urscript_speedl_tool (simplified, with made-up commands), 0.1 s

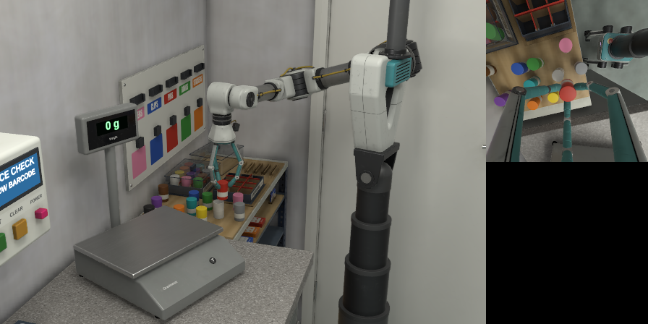R -64 735 1787, 0 100 0, 47 0 -88, 30, tips 0 -20 199, 19 12 199, -19 12 199. Base. Camera 878, 0 35 94, 100 0 0

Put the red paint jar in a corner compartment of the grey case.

speedl(in_tool([0.133, -0.206, 0.013, 0.00, 0.00, 0.00]), a=5)
rq_move(232)
set_thumb([0.000, 0.000, 0.000])
set_index([0.000, 0.000, 0.000])
set_middle([0.000, 0.000, 0.000])
set_base([0.000, 0.000, 0.00])
